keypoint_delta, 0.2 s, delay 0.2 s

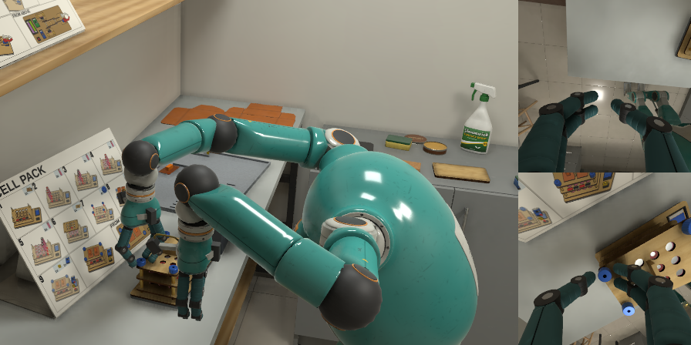R -214 755 1192, -1 100 0, 71 1 70, 25, tips 0 -21 145, 12 20 146, -12 20 146. L -76 687 934, 0 100 0, 14 0 99, 17, tips 0 18 145, 12 -17 146, -12 -17 147. Base. Camera 858, 2 41 91, 100 -6 0

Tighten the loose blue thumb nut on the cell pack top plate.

R500501500506501505495500494t500505500i500496500m500496500 L500500500501500505500500496t500500500i500500500m500501500
